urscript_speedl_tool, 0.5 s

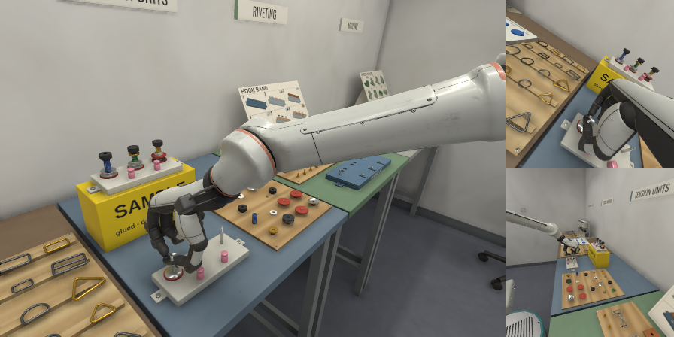R -139 397 417, -12 99 -9, -79 -4 61, 11, tips 25 41 154, 25 87 157, 9 61 103, -14 57 91, -30 56 83. Camera 441, 2 42 91, 100 -5 0

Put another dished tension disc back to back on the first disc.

speedl(in_tool([-0.006, -0.002, 0.042, 0.00, 0.00, 0.00]), a=5)
rq_move(236)
set_thumb([0.000, 0.000, 0.000])
set_index([0.000, 0.000, 0.000])
set_middle([0.000, 0.000, 0.000])
set_ring([0.000, 0.000, 0.000])
set_little([0.000, 0.000, 0.000])
